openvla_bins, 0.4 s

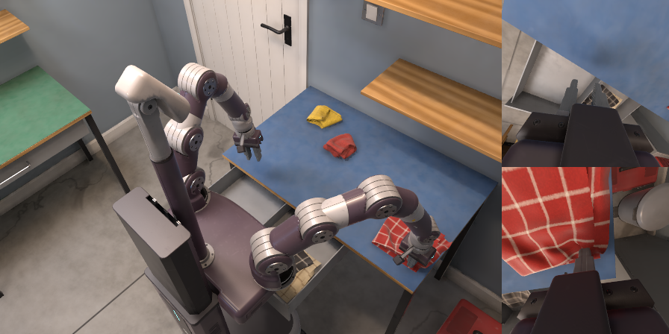R 527 312 1369, 13 61 78, 70 51 -51, 0. L 12 -41 1574, 23 65 72, 91 12 -40, 30. Base. Camera 2066, -9 -64 -76

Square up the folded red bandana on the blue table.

123 128 130 128 128 128 0 128 128 128 128 128 128 81 128 128 128
